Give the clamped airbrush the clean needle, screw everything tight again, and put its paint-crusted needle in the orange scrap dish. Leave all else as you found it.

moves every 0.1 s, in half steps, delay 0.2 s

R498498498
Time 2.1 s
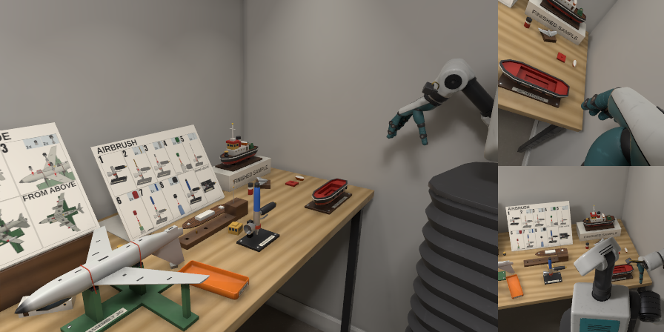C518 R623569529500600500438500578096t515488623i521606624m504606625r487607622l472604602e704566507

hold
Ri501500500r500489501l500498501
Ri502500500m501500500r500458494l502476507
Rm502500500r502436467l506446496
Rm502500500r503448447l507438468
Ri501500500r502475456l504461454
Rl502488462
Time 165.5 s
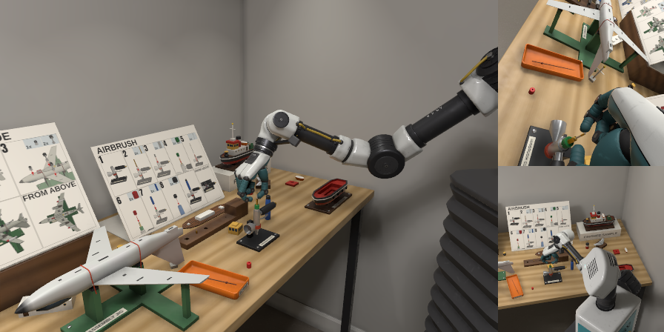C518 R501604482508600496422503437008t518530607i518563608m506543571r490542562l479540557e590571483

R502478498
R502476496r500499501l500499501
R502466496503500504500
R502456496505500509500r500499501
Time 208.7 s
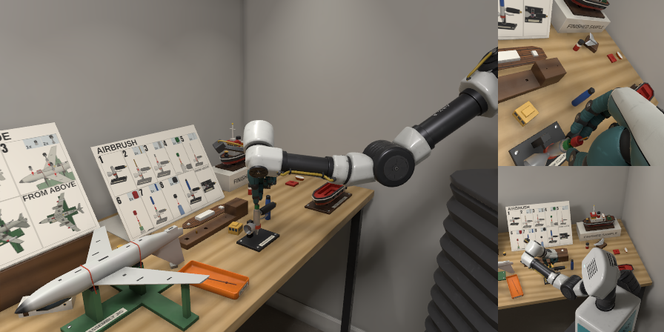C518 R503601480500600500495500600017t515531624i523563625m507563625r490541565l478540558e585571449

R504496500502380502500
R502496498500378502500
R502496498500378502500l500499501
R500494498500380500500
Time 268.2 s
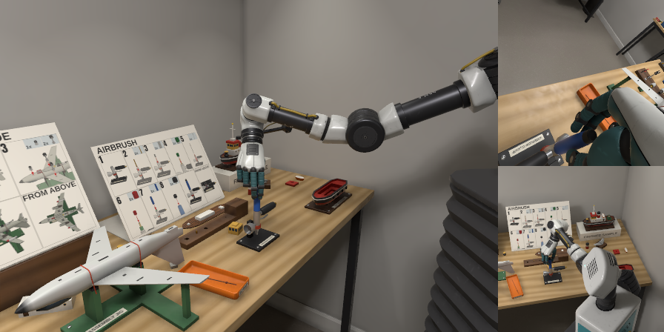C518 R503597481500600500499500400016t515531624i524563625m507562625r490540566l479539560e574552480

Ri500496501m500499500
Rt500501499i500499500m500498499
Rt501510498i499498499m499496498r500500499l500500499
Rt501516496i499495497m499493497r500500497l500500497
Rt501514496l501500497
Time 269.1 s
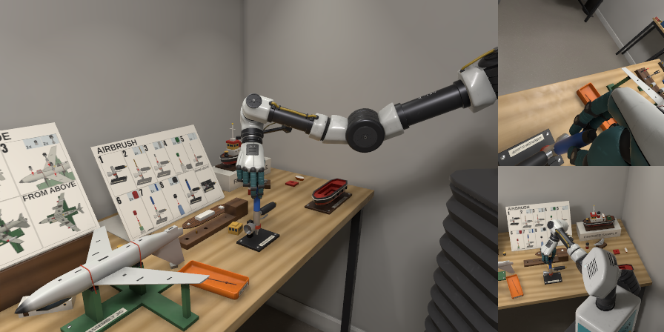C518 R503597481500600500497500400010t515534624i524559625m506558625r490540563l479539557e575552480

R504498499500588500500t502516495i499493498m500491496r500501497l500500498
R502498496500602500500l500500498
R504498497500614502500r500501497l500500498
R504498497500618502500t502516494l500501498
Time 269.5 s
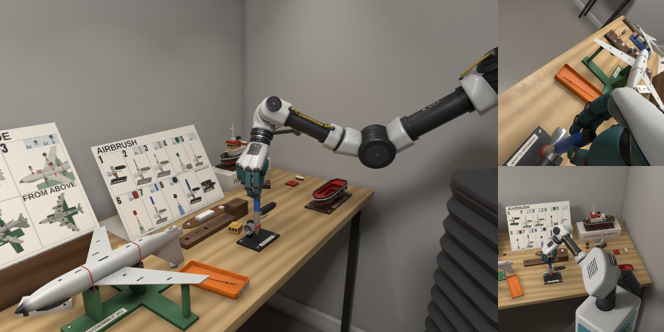C518 R503597481501600501445501417009t515534624i524559625m507559625r490540559l479540554e590570485

R502498496500620500500
R500498496500620500500m499490495r500501499
R500498496500620500500
R502498496502620500500r499502499l500501499
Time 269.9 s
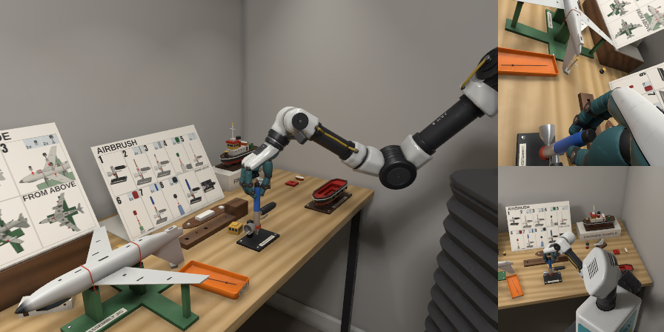C518 R503597481500600500401500483009t515534624i524559625m507559626r490541557l478541551e599581474

R500498496502620498500
R500498496502622498500
R500498496502622498500
R500498496502620500500
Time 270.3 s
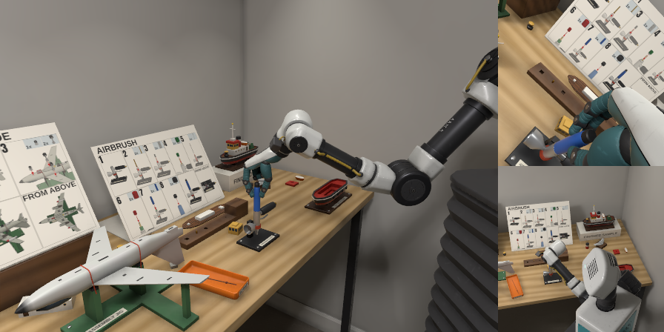C518 R503598481500600499420501561009t515534624i524558625m507558625r490543556l478542551e595580456

R500498496502618500500
R500496498500616498500
R500496498500602498500
R500496498500584500500
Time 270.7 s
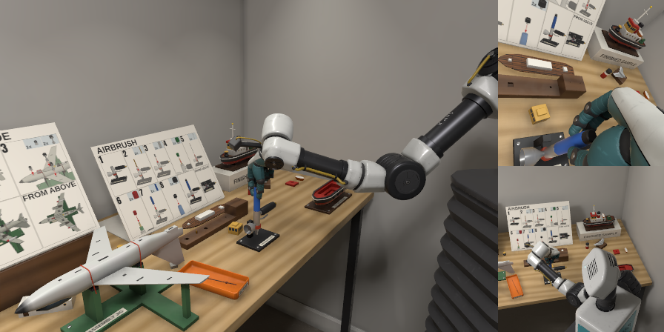C518 R503598481499600500480500598009t514534624i524558625m507558625r490543556l478542551e585572450

R500496498500574500500
R500496498500562500500
R502496500500538500500
Rt504517494i498495498m499491496
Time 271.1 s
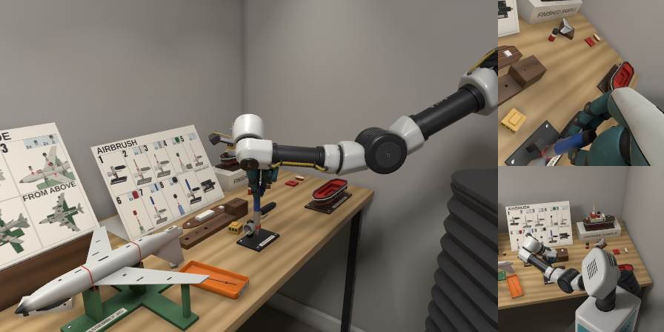C518 R503598481500600500546500589009t514534624i524558625m507559625r490543556l478542551e570550450

hold
hold
R502496498500500500500t502511497i499496499m500493497
R502496498500502500500t500503500i500499500m500498500
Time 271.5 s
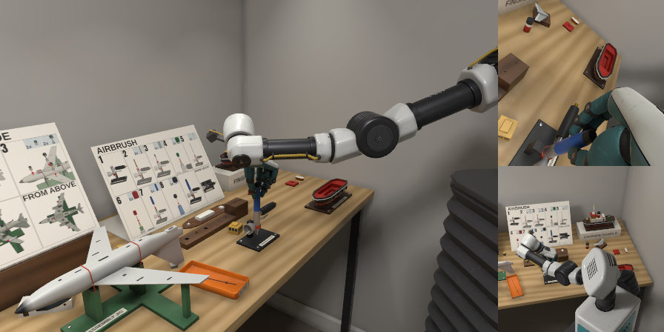C518 R503598481500600500556500583009t514534624i523559625m506558625r490543556l478542551e569548450

Rt500498500i500501500m500502500
R502496500500504500500t500496500i500503500m500504500
Rt500495500i500504500m500505500
R502496498500498500500t500497500
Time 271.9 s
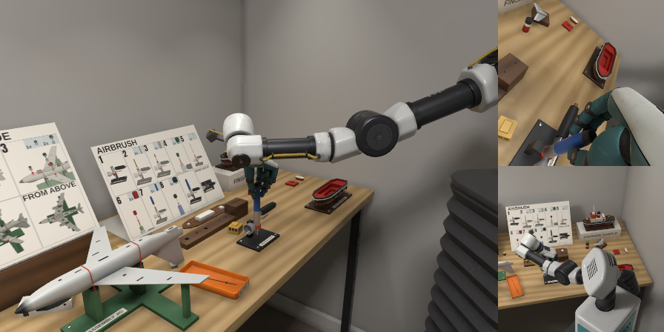C518 R503597481500600500557500582011t514533624i524560625m506559626r490543556l478542551e569547450

R502496496500478500500m500504500r500499501l500499501
R502496496500454500500t501499500i500502500r500499502
R504498497500440500500r500498506l500499504
R504496499500430500500r500499504l501498505
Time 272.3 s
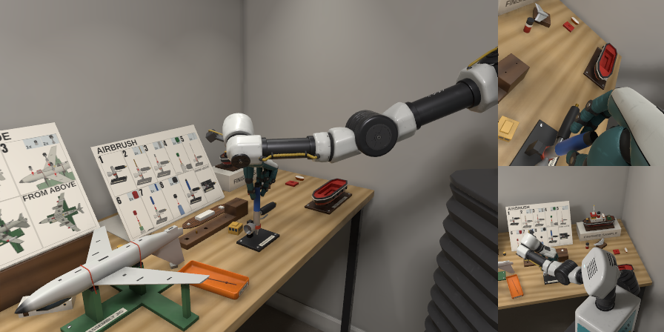C518 R503598481500600500550500587020t514529624i524563625m506565625r490542556l478541551e571553450

R504496499500416500500i500501500r501498504l501499506
R504498499502400500500r501498503
R504498499502388502500r500499503l501500503
R502496498500382502500
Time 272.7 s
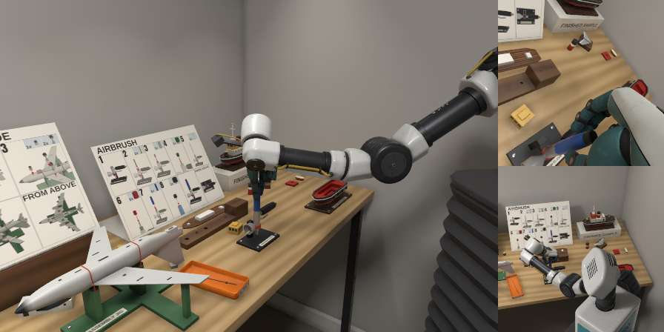C518 R503597481500600499508501600022t515528624i524565625m506566625r490540561l478539556e580565449

R502494500500380500500r500500502
R502496500502380500500r500500502l500500501
R502496498500380502500r500501501
R500496496500380502500r500501501
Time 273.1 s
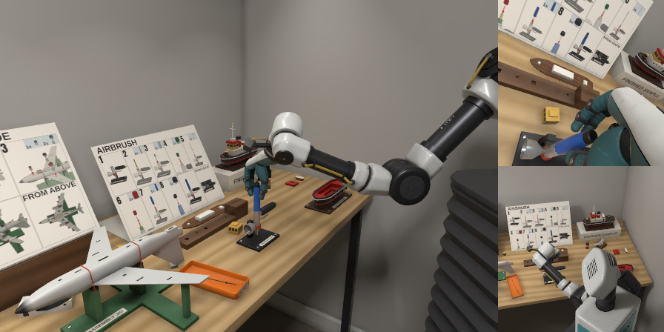C518 R503598481501600499434501575022t515528624i524565625m506566625r490539564l479539559e593579454

R500496498500378500500
R502496498498378500500
R502494498498380500500
R502494498498380500500
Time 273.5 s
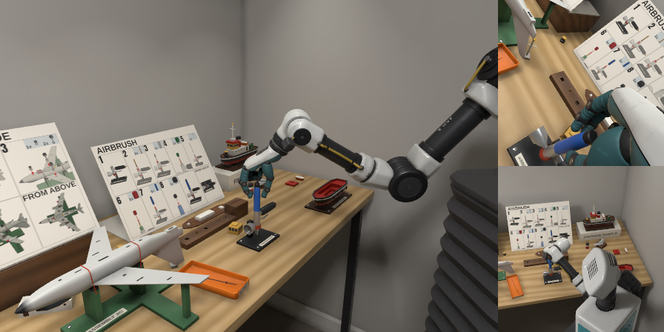C518 R503598481500600501400500502022t515528624i524565625m506566625r490540566l479539560e599581471

R502494498498382500500
R502494498496388500500
R502494498496424500500
R502492498496466500500
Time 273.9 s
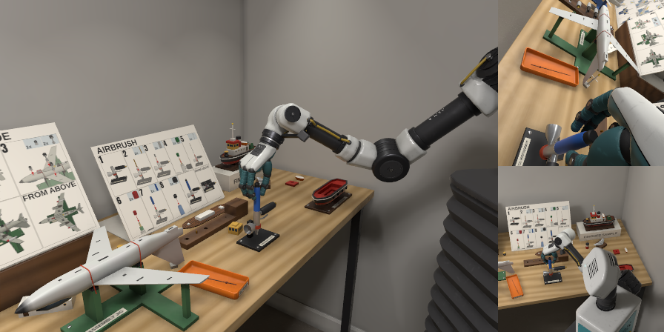C518 R503598481500600502430501428022t515528624i524565625m506566625r490540566l479539560e592572485

R504494499
hold
hold
Rt500505500i500496500m500495500
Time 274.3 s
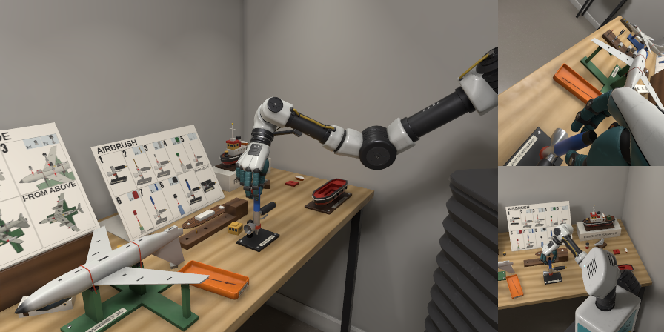C518 R503598481500600499459499409022t515528624i524565625m506566625r490540566l479539560e586565485

hold
Ri500495500m500495500
Rt500504500i500495500m500495500
Rt500499500i500495500m500495500
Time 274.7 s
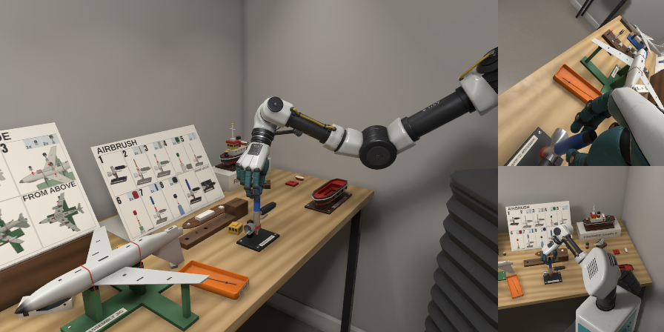C518 R503598481500600499458499409015t515532624i524562625m506562625r490540566l479539560e585565485

Ri500495500m500495500
Rt501504499i500499500m500498499
Rt501513497i499497499m500497498r500500498l500500498
Rt502519494i499495497m500494496r500500497
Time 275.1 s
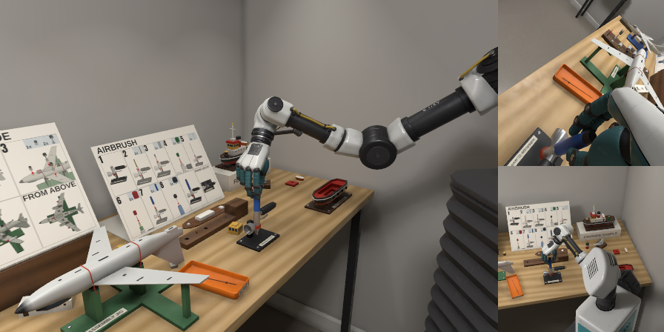C518 R503597481500600499458499409012t515531625i524558626m506558626r490540566l479539560e585565485

Rt502519494i498493497m500493496l501500497
R502498498502520500500t502518494i498491497m500491496r500500497
R502498496502560498500r500500497l501501498
R502498496502596500500l501500498
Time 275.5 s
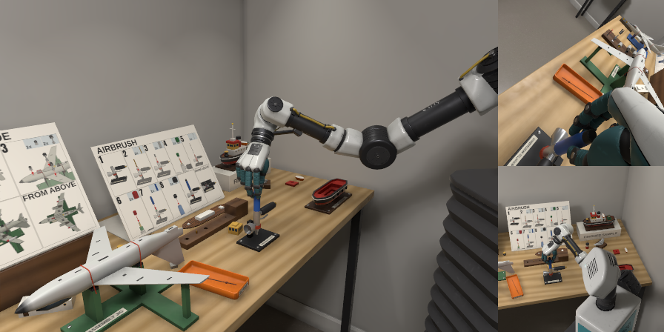C518 R503598481500600499457499410009t515534624i524558625m506559625r490540563l479539557e586566485

R502498496500614500500r500500497l500500498
R502498498500618500500
R502498496500622500500r500501497l500500498
R502498496502622500500
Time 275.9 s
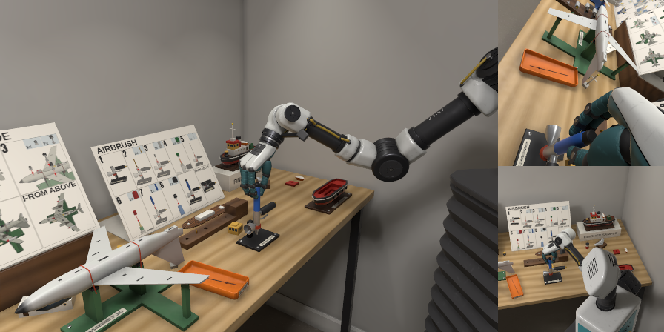C518 R503598481500600500412500453009t515534624i523558626m507558625r491540560l479540555e597578481

R502498496502622500500l500501498
R502498498502622500500r499501499
R502498498502620500500
R502498498502620500500
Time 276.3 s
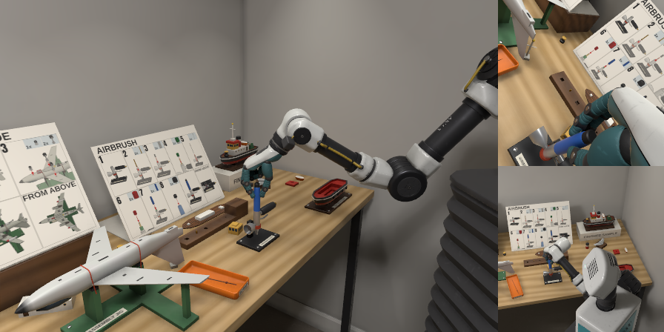C518 R503598481500600499403500524009t515534624i523558626m507558625r491541558l479540553e598582466

R500498498500620498500i499492497m499491496r500501499l500501499
R500498498500620498500
R500498498502618498500
R502498496502610498500
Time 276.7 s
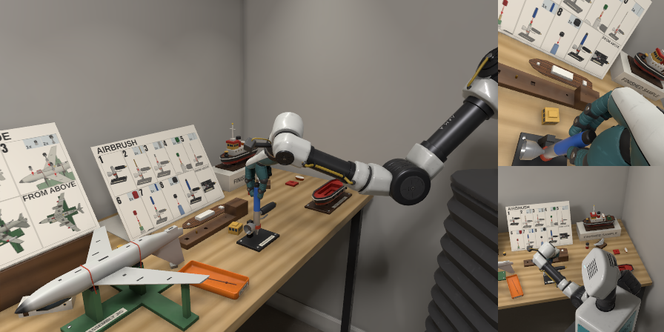C518 R503598481500600499461501592009t515534624i524557625m507558625r490542557l478541552e587573450

R502498498502594500500
R502498498500578500500
R502498498500570500500
R504496499500552500500t505518494m499490496r500501499
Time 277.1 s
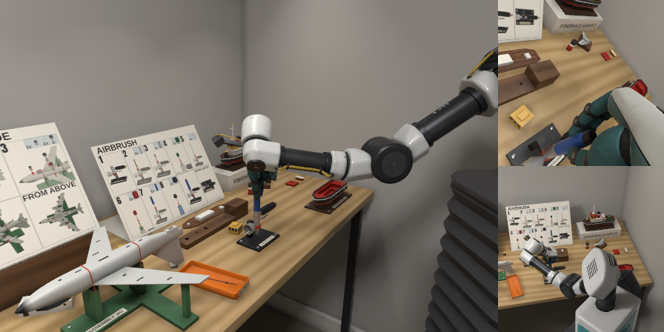C518 R503598481500600500523500597009t514534624i524557625m507558625r490542556l478542551e577561449

hold
Rt508518494i498494498
hold
hold
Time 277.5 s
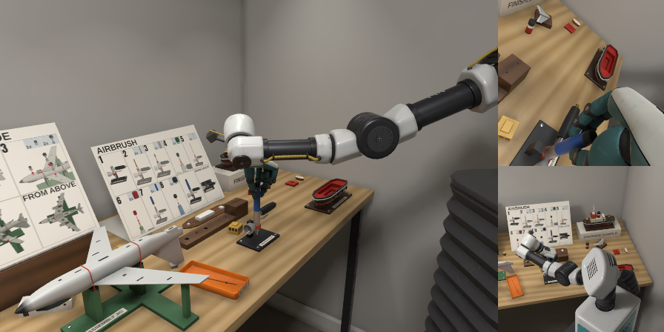C518 R503598481500600501555500583008t512534624i524556625m506559626r490543556l478542551e569548450

R502496498498502500500t505512497i499495498m499493497
R502498498498504500500t501503499i500499499m500499499
R502498498500504500500t499499500i500501500m500502500
Rt500497500i500504500m501504500
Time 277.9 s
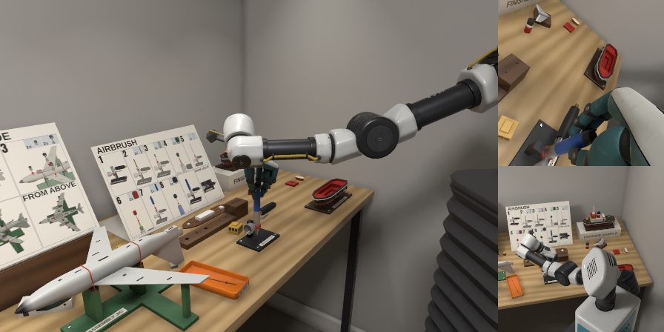C518 R503598481500600500556500583009t513534624i524557625m506559626r490543556l478542551e568547450

R504496499500504500500t501494500i500507500m500507500r500500501l500500501
R504496499500500500500t502494500i500508500m500507500r500498504
R502496498500478500500t502497500i500505500m500504500r500497505l501498505
R502496496500454500500m500501500r500498506l500499503
